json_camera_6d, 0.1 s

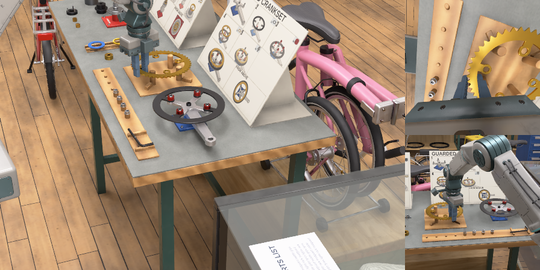R -184 -191 2011, -1 84 54, 73 -36 57, 20. Base. Camera 985, 1 -84 -54
{"arm": {"position": [-0.184, -0.191, 2.011], "rotation": [-0.679, -0.404, 0.613, 0.734, -0.363, 0.574], "gripper": 0.020}, "base": [0.000, 0.000, 0.000]}

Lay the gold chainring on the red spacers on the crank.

{"arm": {"position": [-0.183, -0.217, 1.993], "rotation": [-0.666, -0.410, 0.623, 0.746, -0.356, 0.563], "gripper": 0.000}, "base": [0.000, 0.000, 0.000]}
